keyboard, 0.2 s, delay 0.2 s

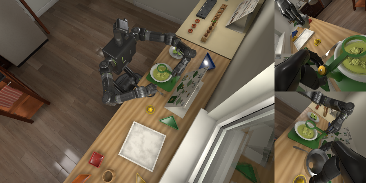R 10 1126 481, 0 100 0, 71 0 70, 85, tips 15 -4 125, 23 96 126, 6 97 126, -10 43 56, -22 42 51. L 244 1205 681, 1 100 1, 71 -1 70, 34, tips 16 -22 124, 24 -71 125, 6 -71 125, -10 -40 65, -21 -39 59. Base. Camera 1387, -7 92 40, 100 8 0

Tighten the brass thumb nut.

R> x15 L> a1 q13 x7 thumb -1 -4 0 index 0 5 0 middle 1 5 0
